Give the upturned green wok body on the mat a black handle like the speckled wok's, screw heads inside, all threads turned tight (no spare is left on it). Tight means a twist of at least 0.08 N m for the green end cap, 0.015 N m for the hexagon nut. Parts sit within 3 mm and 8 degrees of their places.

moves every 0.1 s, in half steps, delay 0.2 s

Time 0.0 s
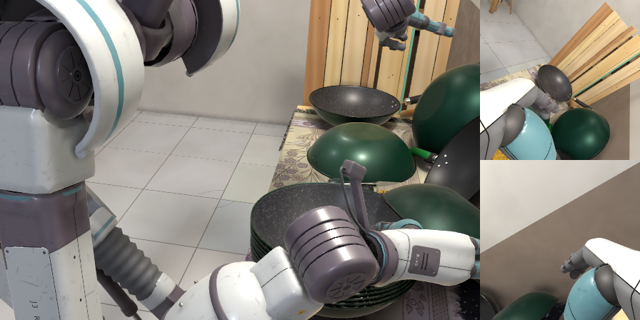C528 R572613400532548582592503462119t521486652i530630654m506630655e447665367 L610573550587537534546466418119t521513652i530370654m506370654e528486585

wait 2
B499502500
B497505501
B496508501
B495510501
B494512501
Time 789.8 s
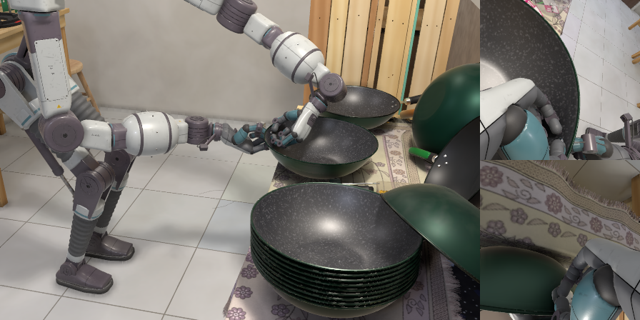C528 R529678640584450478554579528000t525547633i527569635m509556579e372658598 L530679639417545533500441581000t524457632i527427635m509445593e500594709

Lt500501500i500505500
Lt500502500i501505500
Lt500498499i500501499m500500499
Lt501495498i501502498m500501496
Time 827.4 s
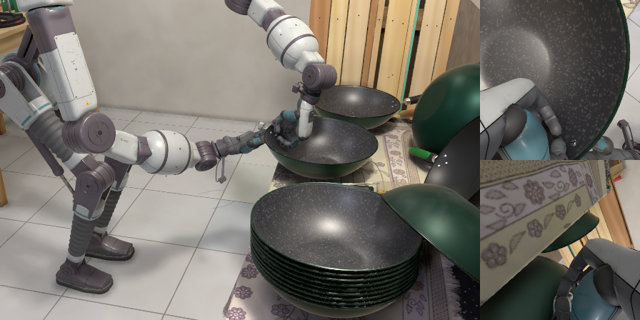C528 R532681642575450457553508584000t524547633i527569635m509555584e398652579 L535681642427555541457417535000t524457633i527427636m509445593e507578715

Li501505500
Lt500496500i501505500
Lt500500499i500501499
L500500500t501498498i501503498m500500497
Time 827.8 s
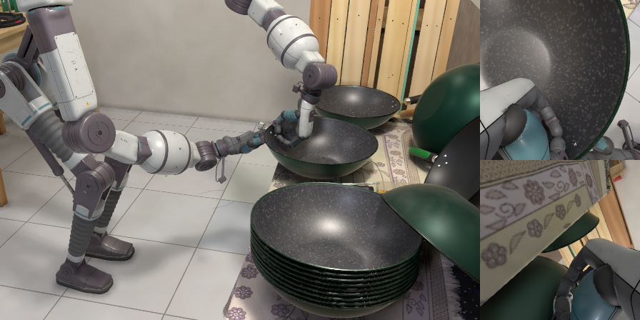C528 R532681642575450457553508585000t524547633i527569635m509555584e398652579 L535681642427555541457417535000t524453634i527430636m509445593e507578715

Lm500501496
Lt501496498i501504498
Lm500500496
Lt500498499i500502499m500500496
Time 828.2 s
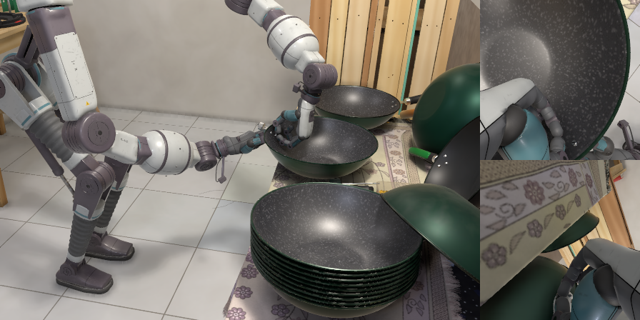C528 R532681642575450457553508584000t524547633i527569635m509555584e398652579 L535681642427555541457417535000t525452632i528433635m509446589e507578715

Lm500500496
Lm500500496
Lm500500496
hold
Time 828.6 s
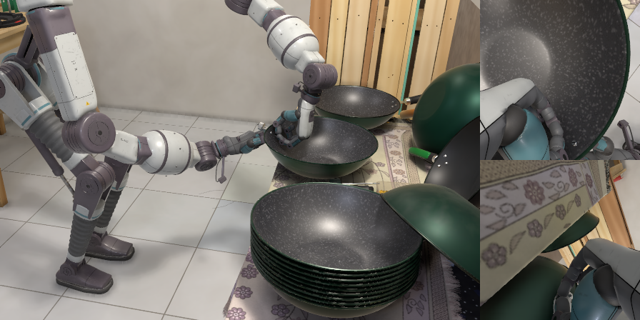C528 R532681642575450457553508584000t524547633i527569635m509555584e398652579 L535681642427555541457417535000t525451632i528434634m509446585e507578715

Lm500499498
hold
Lm500499499
L498500500
Lt500500501
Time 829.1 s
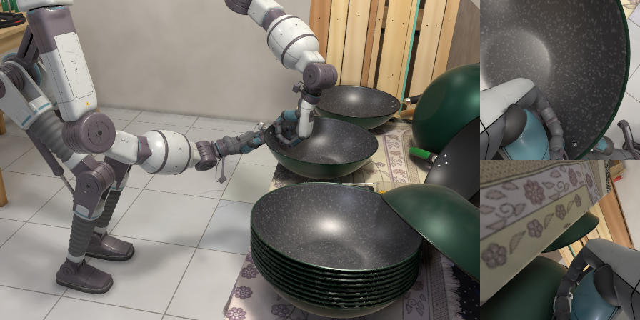C528 R532681642575450457553508584000t524547633i527569635m509555584e398652579 L535681642427555541457417535000t524451632i528434634m509445581e507578715

Lt500499500m500500502
Lm500500501
Li500502500
Lm500500499
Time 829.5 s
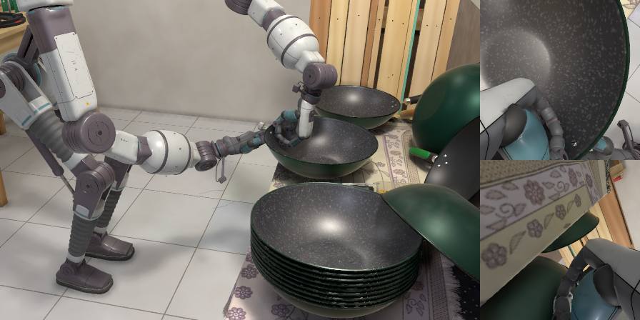C528 R532681642575450457553508584000t524547633i527568635m509555584e398652579 L535681642427555541457417535000t524451632i528433634m509445582e507578715

hold
Lt500498499i500502499
hold
Lt500501500i500499500m500501502
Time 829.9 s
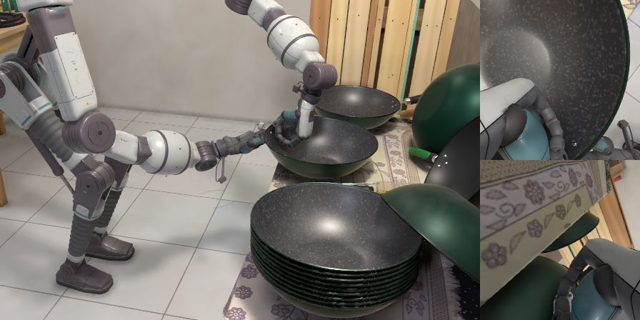C528 R532681642575450457553508584000t524547633i527568635m509555584e398652579 L535681642427555541457417535000t524451632i528434635m509445581e507578715

L500500500t500504501i499495501m500502505
Lt500507501i499492501m500501510
Lm500501509
Lm500499506
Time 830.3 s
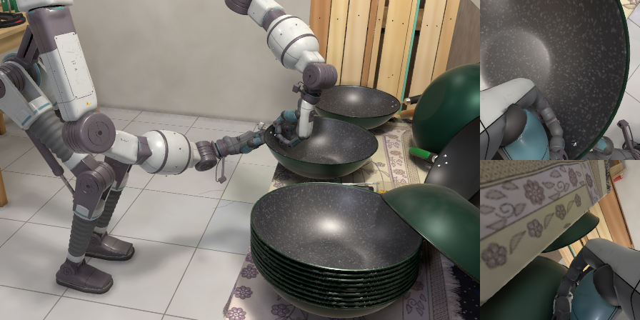C528 R532681642575450457553508584000t524547633i527568635m509555584e398652579 L535681642427555541457417535000t524454633i527429635m509447586e507578715

hold
Lm500499501
hold
hold
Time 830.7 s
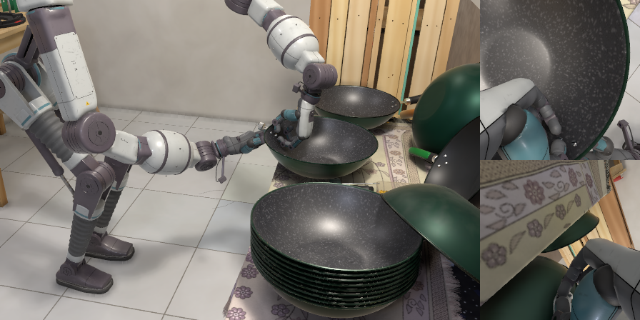C528 R532681642575450457553508584000t524547633i527568635m509555584e398652579 L535681642427555541457417535002t524458633i527426636m509446592e507578715

hold
hold
Lt500499500i500501500
L498502500t500496500i500504500
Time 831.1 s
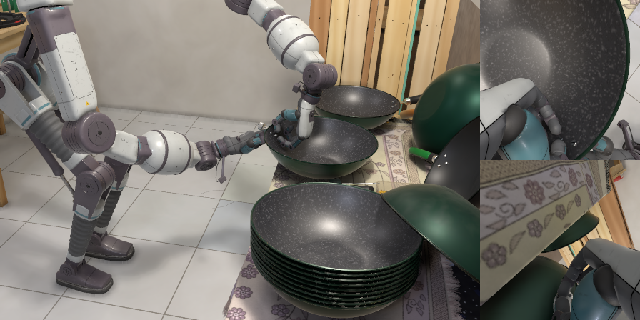C528 R532681642575450457553508584000t524547633i527568635m509555584e398652579 L535681642427555541457417535002t524458633i527426636m509446592e507578715

Lt500495500i501505500
Li501505500
Lt500497500i501505500
Lt500501500i500501500
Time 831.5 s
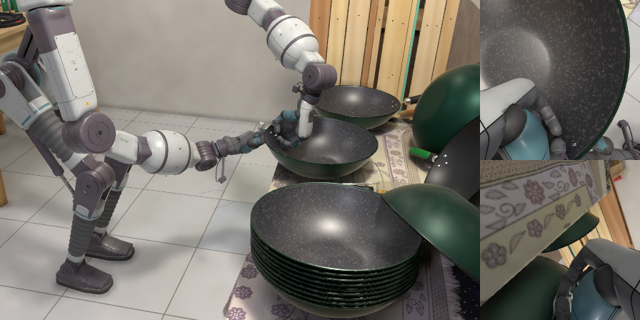C528 R532681642575450457553508584000t524547633i527568635m509555584e398652579 L535681642427555541457417535000t524454633i527430636m509446592e507579715

Lt500499499i500502498m500500499
Lt500498498i500503497m500501496
Lt501496498
Lm500500496
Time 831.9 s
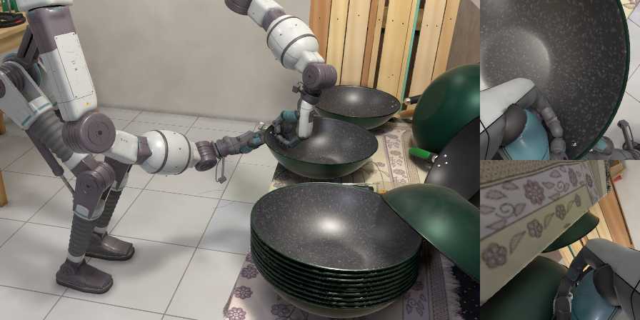C528 R532681642575450457553508584000t524547633i527568635m509555584e398652579 L535681642427555541457417535000t524455633i527431635m509446592e507579715

Lm500500496
Lm500500496
Lm500500496
hold
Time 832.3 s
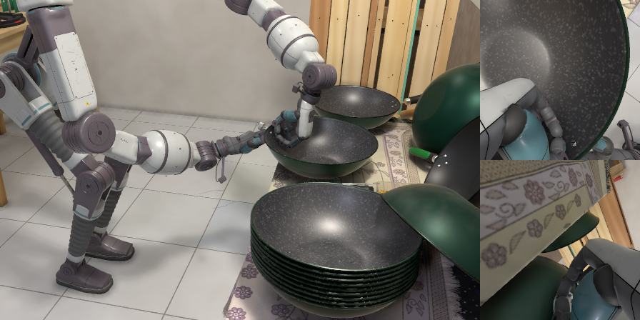C528 R532681642575450457553508584000t524547633i527568635m509555584e398652579 L535681642427555541457417535000t524455633i527431635m509446586e507579715

Lm500499497
hold
hold
Lt500499499i500501499m500500503
Lt500504500i501496500m500501504
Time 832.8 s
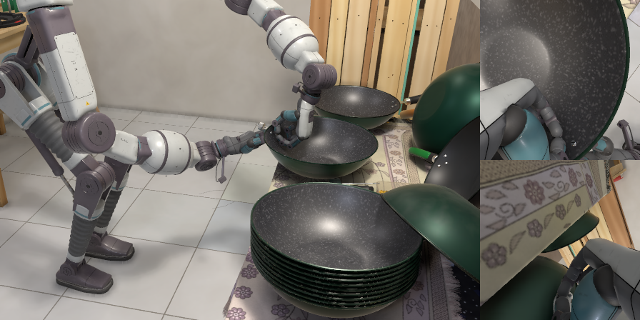C528 R532681642575450457553508584000t524547633i527568635m509555584e398652579 L535681642427555541457417535000t524455633i527431635m509445582e507579715

Lt500505500i501495500m500500505
Li500496500m500500504
Li499498500
Lt501501500m500500503
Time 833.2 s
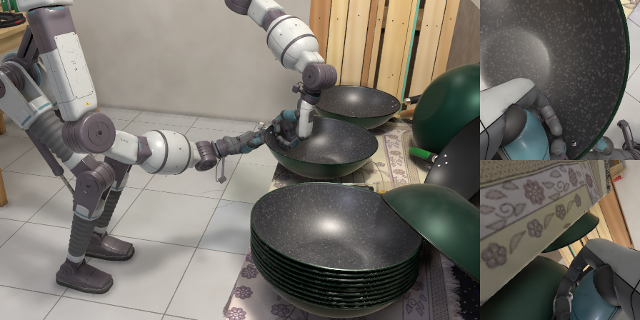C528 R532681642575450457553508584000t524547633i527568635m509555584e398652579 L535681642427555541457417535002t524459633i528427635m509446587e507579715

Lt501499500i499500500
Lt501497500i500503500
Lt501493499i501506499m500500501
Lt501492499i501508499m500500501
Lt499493499
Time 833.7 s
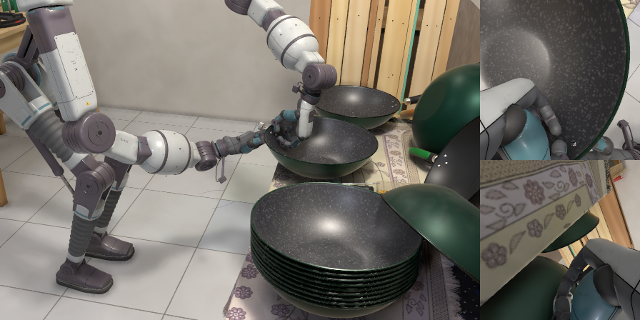C528 R532681642575450457553508584000t524547633i527568635m509555584e398652579 L535681642427555541457417535000t525457633i527429635m509446590e507579715

Li501505499m500500501
Lt498495498
Lt498495498i502504498
Lt497496498i502502499m500499501
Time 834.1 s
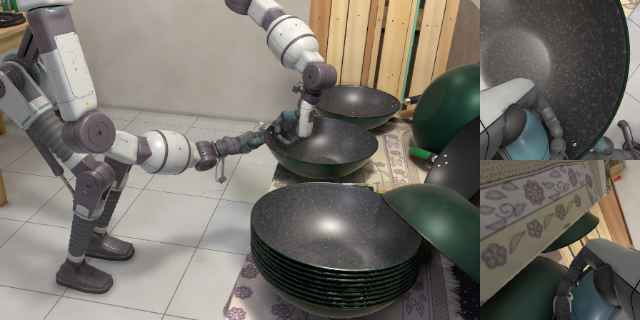C528 R532681642575450457553508584000t524547633i527568635m509555584e398652579 L535681642427555541457417535000t524452633i528435634m509446591e507578715

Lt497495499i503503499
Rm500499501 Lt497495499i503503499
Li502504499
Lt498496499
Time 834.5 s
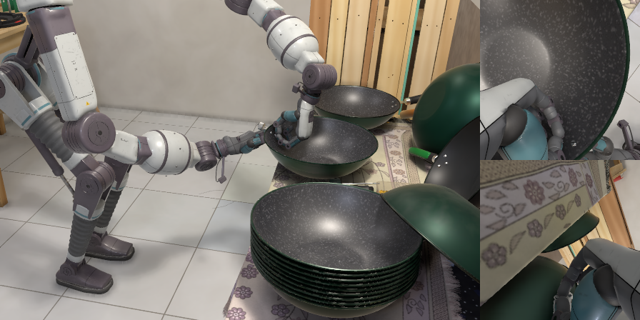C528 R532681642575450457553508584000t524547633i527568635m509555584e398652579 L535681642427555541457417535000t520449632i532436634m509445592e507579715

Lt496502501i503499501
Lt494504501i505496501
Li505495501
Lt498506501i501495501
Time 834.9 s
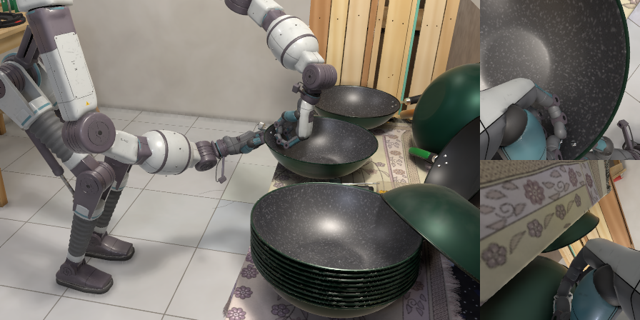C528 R532681642575450457553508584000t524547633i527568635m509554585e398652579 L535681642427555541457417535000t516449632i535436635m509445592e507579715

L498500502t504507500i496494500
Lt509507500i491494500
Lt510505500i491496500
Lt507501500i494500500
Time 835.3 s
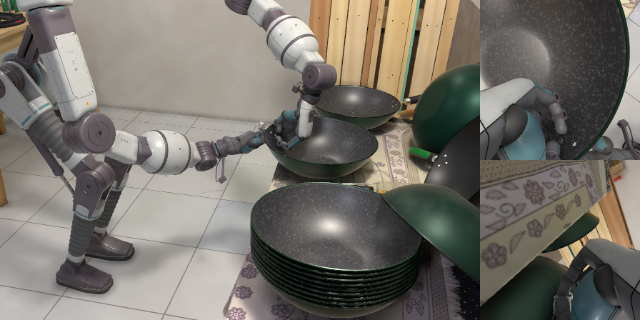C528 R532681642575450457553508584000t524547633i527568635m509554585e398652579 L535681643427555541457417535001t520457633i531427635m509445592e507579715

Lt504496499i498505499
Lt502492498i500508498
Lt500493498i501507498
Lt499495499
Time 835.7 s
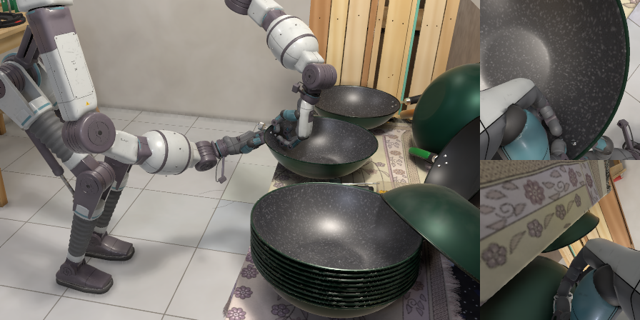C528 R532681642575450457553508584000t524547633i527568635m509554585e398652579 L535681643427555541457417535000t526453632i528433634m509445592e507578715

hold
Lt498498500i502502500
Lt497497500i502503500
Lt496497500i503503500
Lt496496500i502504499
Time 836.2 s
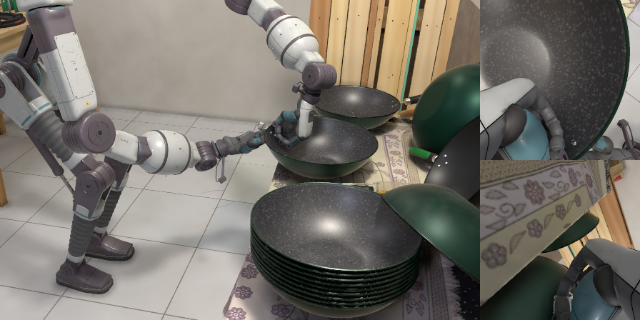C528 R532681642575450457553508584000t524547633i527568635m509554585e398652579 L535681643427555541457417535000t523451632i530434634m509445592e507578715

Lt497496500i502504499
hold
Lt497501501i503499501
Lt495503500i504497500
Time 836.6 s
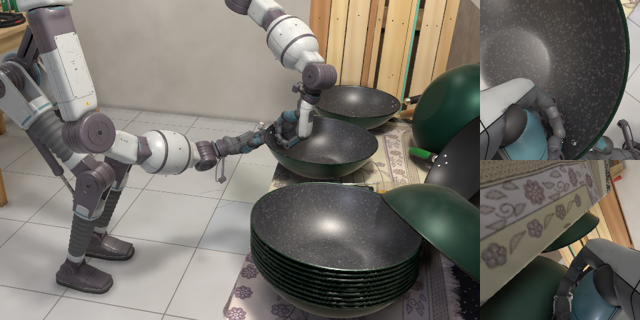C528 R532681642575450457553508584000t524547633i527568635m509554585e398652579 L535681642427555541457417535000t519448633i532436635m509445592e507578715

Lt494504500i505496500
Lt496505500i503496500
Lt501507500i498495500
Lt508507500i493494500
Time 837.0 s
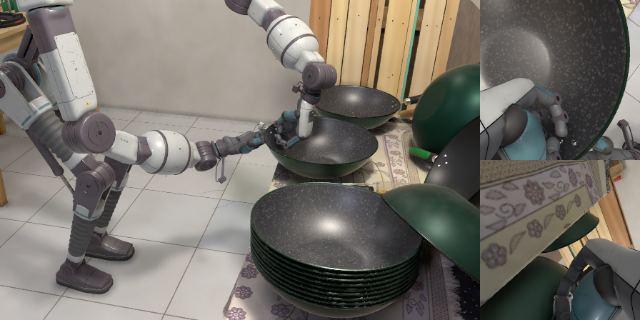C528 R532681642575450457553508584000t524547633i527568635m509554585e398652579 L535681642427555541457417535000t514451633i537434635m509445592e507578715

Lt510506500i490495500
Lt509502500i493498500
Lt505498500i496503500
Lt503493499i500506499
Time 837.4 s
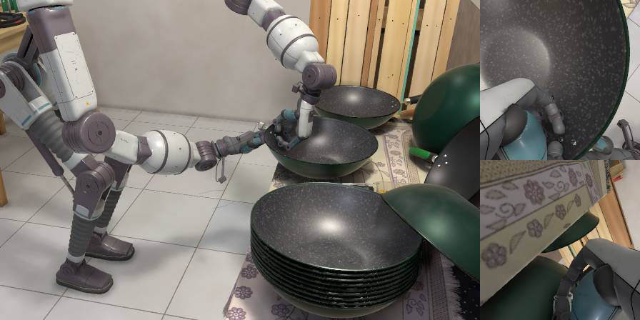C528 R532681642575450457553508584000t524547633i527568635m509554585e398652579 L535681643427555541457417535002t522458633i529427635m509445592e507579715

Lt501492499i501508499
Lt500494499
Lt498497500
Li501503499
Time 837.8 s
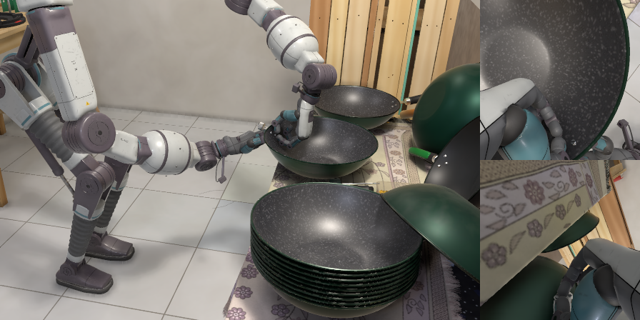C528 R532681642575450457553508584000t524547633i527568635m509554585e398652579 L535681643427555541457417535000t526452632i528433634m509445592e507579715

Lt497498499i502503498
Lt497497499i503503498
Lt496496499i503504498
hold
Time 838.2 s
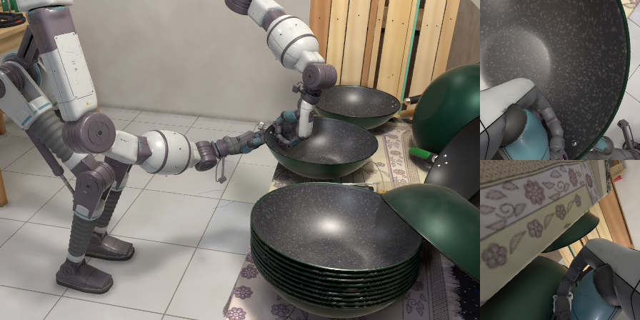C528 R532681642575450457553508584000t524547633i527568635m509554585e398652579 L535681642427555541457417535000t523450632i530434634m509445592e507579715

Lt497496500i501504500
Li501504500
Lt495502501i503499501
Lt494504501i505496501
